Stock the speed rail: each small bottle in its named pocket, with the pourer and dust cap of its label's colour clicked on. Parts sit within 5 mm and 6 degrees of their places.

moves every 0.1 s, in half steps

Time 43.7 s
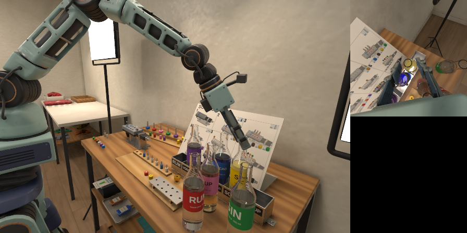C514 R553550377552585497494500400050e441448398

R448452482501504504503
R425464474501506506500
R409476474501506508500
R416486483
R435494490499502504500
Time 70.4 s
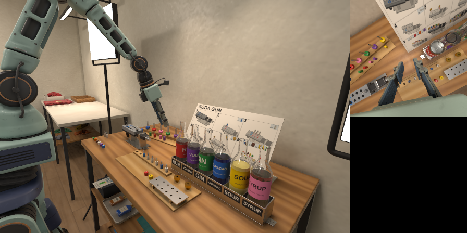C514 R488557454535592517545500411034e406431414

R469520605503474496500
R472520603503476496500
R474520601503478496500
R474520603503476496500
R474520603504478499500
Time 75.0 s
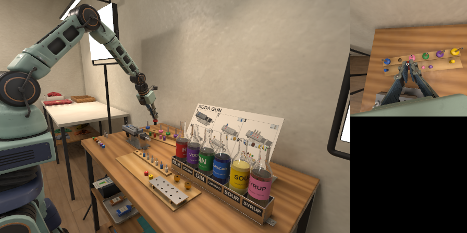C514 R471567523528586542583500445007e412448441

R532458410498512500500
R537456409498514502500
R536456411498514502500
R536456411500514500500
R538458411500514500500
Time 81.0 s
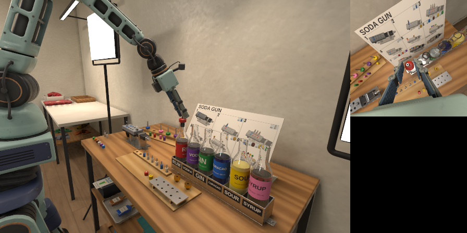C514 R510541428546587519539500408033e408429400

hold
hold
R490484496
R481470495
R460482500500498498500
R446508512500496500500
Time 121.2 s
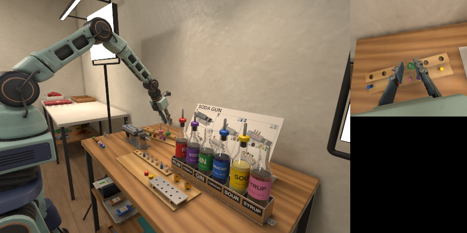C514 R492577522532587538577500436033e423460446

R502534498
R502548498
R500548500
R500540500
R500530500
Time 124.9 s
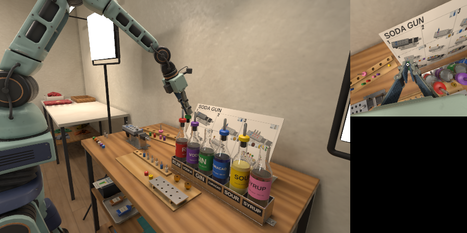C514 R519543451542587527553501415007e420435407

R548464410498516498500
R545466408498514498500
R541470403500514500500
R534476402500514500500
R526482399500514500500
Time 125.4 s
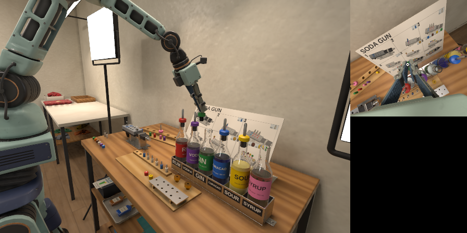C514 R531534426545587521541500409007e421434399

R515488405500514500500
R508492412498514500500
R501496431498510500500
R498498451500508500500
R499500467
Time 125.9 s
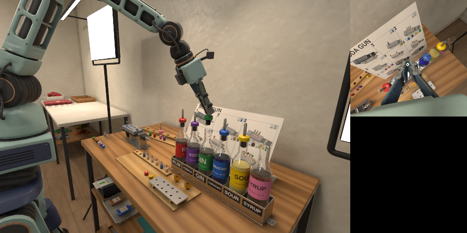C514 R533532406547587516532500405007e420433394

R500500484
hold
hold
hold
R498510498
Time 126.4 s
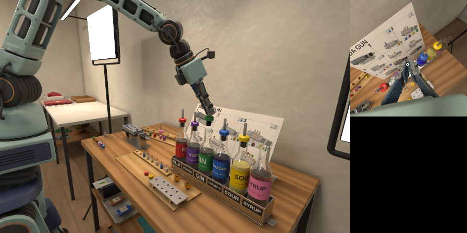C514 R533532403548587516530500405007e420433393

R497518495
R498522498
R500520500
R500526500
R500532500
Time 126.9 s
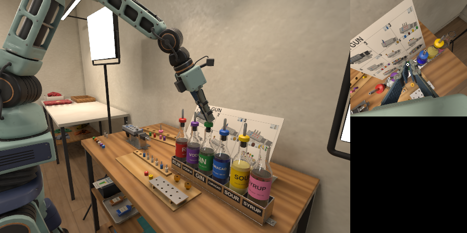C514 R532539402548587516531500405007e422434392

R500522500
R500508500
hold
hold
R500516498498500502500
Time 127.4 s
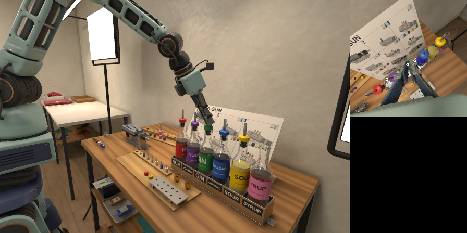C514 R532541402548587515530500405007e423435392

R500530498497500506500
R498538500
R498542500499502508500
R498544500
R498540498
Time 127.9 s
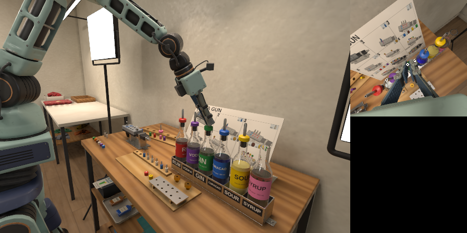C514 R532541403547587515530500405007e425436393

R498524498499500504500
R498504498502500500500
R498494498
R500488500500500500500
hold
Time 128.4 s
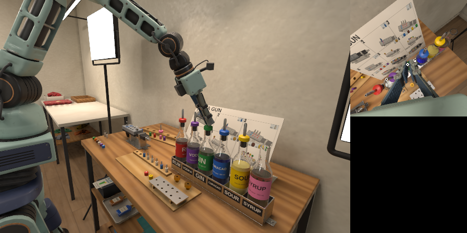C514 R532541402547587515530500405007e423435392

hold
hold
hold
hold
R498502500
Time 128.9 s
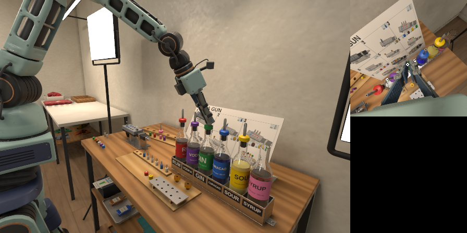C514 R532540402547587515530500405007e423435393

R498506500500500500526
R498506500
hold
hold
R500502500
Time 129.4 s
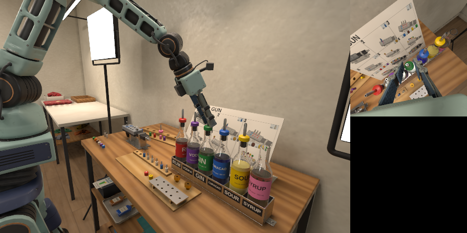C514 R532541402548587515530500405033e423435393

hold
hold
hold
R506478503
R513458510
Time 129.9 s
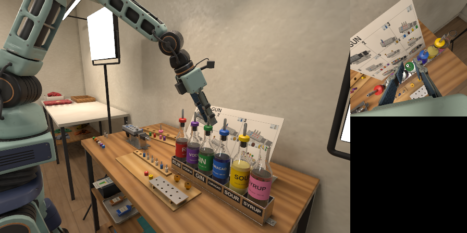C514 R533538403548587515530500405033e423435393

R520458529500498500500
R520474552500494500500
R507494570500492500500
R487506581500488500500
R469516592500486498500
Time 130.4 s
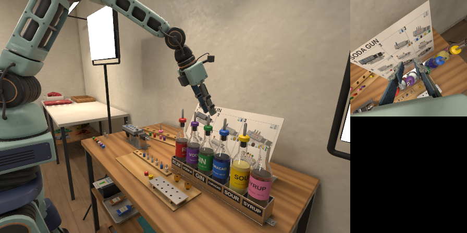C514 R534534420546587518537500407033e423435398

R461524595500486498500
R457530594500486500500
R455532592500486500500
R456532590500486500500
R456532590502484500500
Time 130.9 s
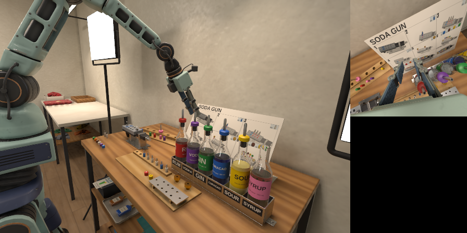C514 R524542442544587524548499412033e420435405

R456534590502484500500
R454534588500486500500
R454534590500486500500
R454534590500486502500
R456534590500486502500
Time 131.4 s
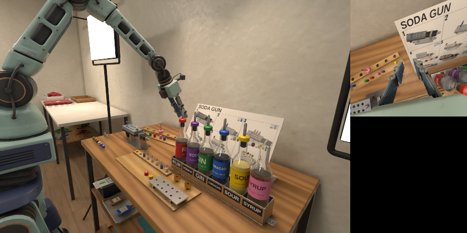C514 R510552469540587530560500420033e420437413

R456534590500484500500
R456534588502484500500
R456534590502486500500
R456534590500488500500
R454536590500486500500
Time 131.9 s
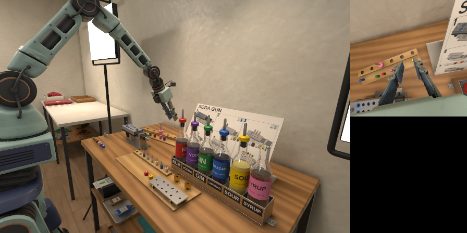C514 R498561494535587535570500429033e421443426

R456536590502486500500
R456536590502486500500
R457534591500488500500
R456534590500488498500
R456534590500488498500
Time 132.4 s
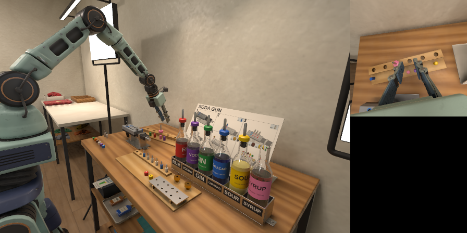C514 R486571518531587539578500438033e420452440

R458534587502490500500e483540556
R465528571502492500500e485536546
R474520553500494500500
R488508526500496500500
R495502507
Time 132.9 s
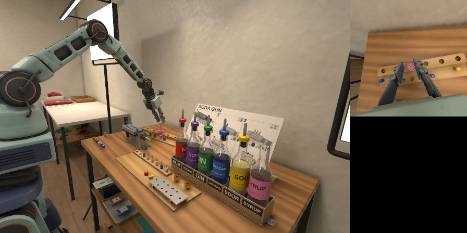C514 R479577533528587540582500443033e416460451

hold
R500500500
R500504500
R500518500
R498532500
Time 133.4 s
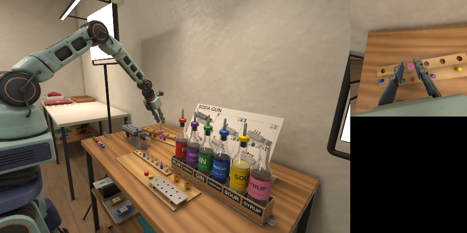C514 R479579533528587541582500443033e417461451

R500544500
R500546500
R500540500
R500530500
R500516498
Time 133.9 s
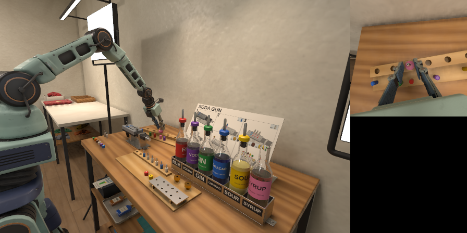C514 R479589533528587541582500443033e420467454

R500504500
hold
R500500500500500500467
hold
hold
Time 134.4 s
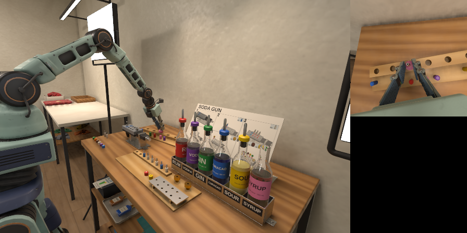C514 R479589533528587541582500443017e420467454

hold
hold
hold
hold
hold
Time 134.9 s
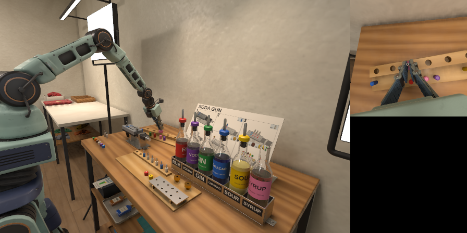C514 R479589533528587541582500443007e420467454

R500478500
R500456498
R506440485500502500500
R513442468
R525442441500504500500
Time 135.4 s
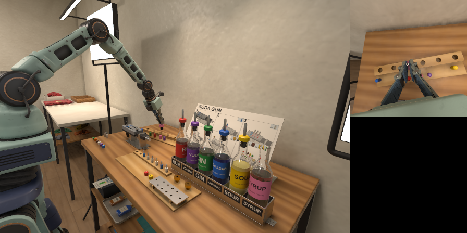C514 R481577528529587541581500442007e418460449

R533448420500508500500
R541454409500510500500
R543460406500512502500
R543464408500512502500
R545464408498512500500
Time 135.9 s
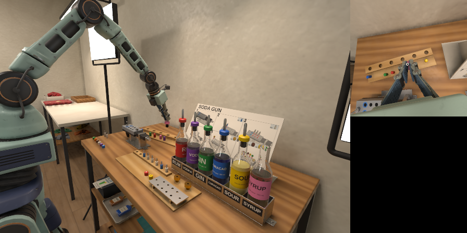C514 R492565503533586538575501434007e420447433

R547464406498512500500
R547462406498514500500
R547464408500514500500
R548466410500514500500
R553464409500514500500
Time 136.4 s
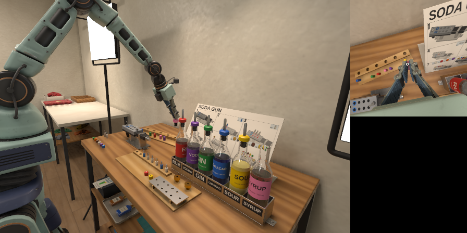C514 R503556480537586534567500426007e421439418

R552464411498514500500
R557464410498516500500
R556466412500514500500
R560466412500514500500
R560466414500514500500
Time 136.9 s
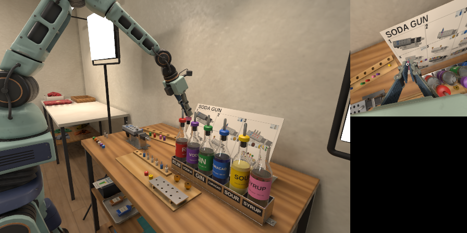C514 R520545454541587528555500417007e422437408

R560468412498514500500
R562468415500514500500
R562470415500514500500
R562470415500514500500
R562470413500514498500
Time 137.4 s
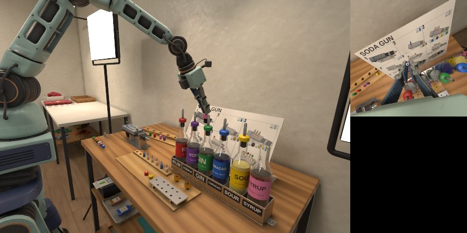C514 R537537430544587522544501410007e427438401

R562472415500512498500
R562474413498512498500
R561476410498512500500
R557480410500512500500
R553484407500512498500
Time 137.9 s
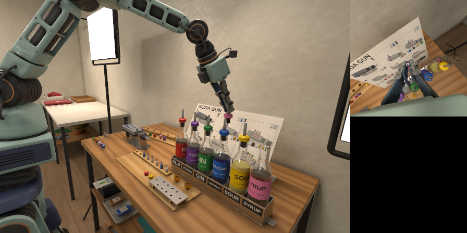C514 R553530406547587517534500406007e435443395

R550488401500512498500
R544492400500512500500
R538500401500512500500
R529506407500510498500e524524473
R522508410498510498500
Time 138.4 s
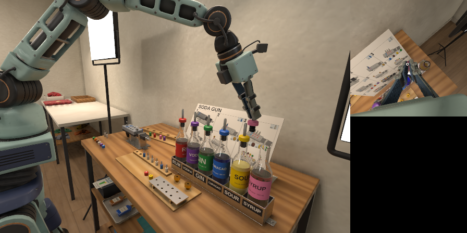C514 R563530379548587513524501403007e443451386

R516510422498508498500
R512510433500508500500
R506510446500506500500
R503506468
R502502484498502500500
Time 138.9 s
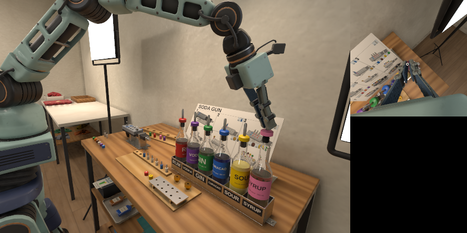C514 R565532366549587510520500402007e447455380

hold
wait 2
R498500500
hold
R500502500
R500508500502500500500
